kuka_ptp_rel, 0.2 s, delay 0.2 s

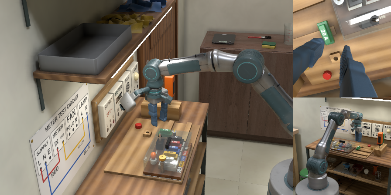R joints 24 35 69 0 75 31, 617 -260 107, 0 0 -100, 82 58 0, 35. Torso joints 26. Base. Camera 740 1211 984, -5 -89 -45, -100 8 -4

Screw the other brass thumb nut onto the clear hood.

PTP_REL {A1 3.12, A2 3.60, A3 -3.67, A4 0.03, A5 -0.21, A6 -17.47}
